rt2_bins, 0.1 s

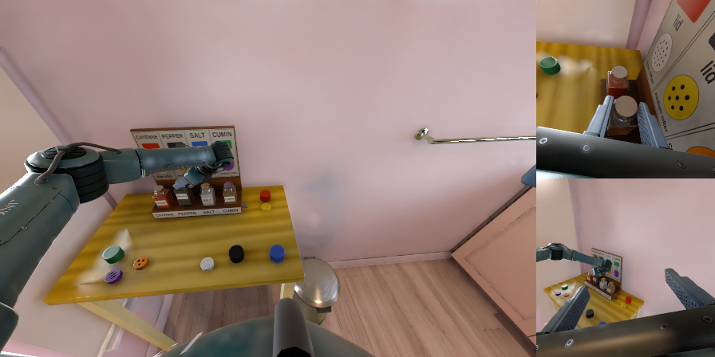R 300 -256 1367, 67 74 -7, 72 -63 28, 110. L 565 355 1051, 5 80 -60, 100 -6 0, 36. Base. Camera 115 8 1444, 78 8 -62, 10 -100 0

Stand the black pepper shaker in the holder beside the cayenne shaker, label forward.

0 128 128 128 128 128 128 0 128 129 127 128 128 128 255 128 128 128
